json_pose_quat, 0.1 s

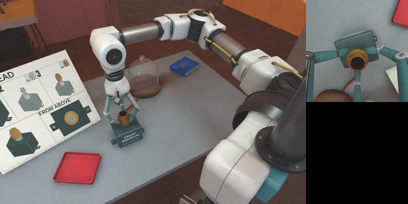R 443 43 123, 0 0 -100, 90 44 0, 39, tips 0 -25 198, 24 12 199, -22 14 199. Base. Camera 3 272 688, 53 -46 -71, -68 -73 -4
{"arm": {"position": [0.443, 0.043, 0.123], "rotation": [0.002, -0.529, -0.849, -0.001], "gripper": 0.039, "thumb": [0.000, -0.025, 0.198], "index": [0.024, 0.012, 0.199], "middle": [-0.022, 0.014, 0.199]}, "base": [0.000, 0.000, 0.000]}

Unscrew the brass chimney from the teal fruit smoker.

{"arm": {"position": [0.444, 0.042, 0.122], "rotation": [-0.002, -0.251, -0.968, -0.001], "gripper": 0.035, "thumb": [0.000, -0.026, 0.198]}}
